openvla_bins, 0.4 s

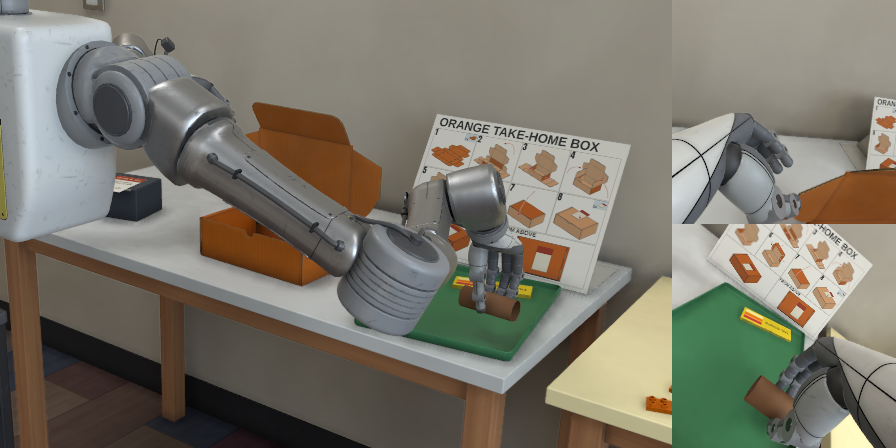R 246 122 1483, -4 95 30, 57 -23 79, 30, tips 14 25 134, 25 71 135, 6 72 135, -11 70 131. L -242 -215 1923, 61 79 -7, -41 24 -88, 33, tips 15 -26 134, 25 -75 135, 7 -76 135, -11 -77 132. Base. Camera 1394, 4 -95 -31

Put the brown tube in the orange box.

126 105 124 128 128 128 37 128 128 128 128 128 128 128 127 128 128 128 128 128 128 128 128 128 128 82 128 128 128 128 128 128 128 128 128 128 128 128 128 128 128
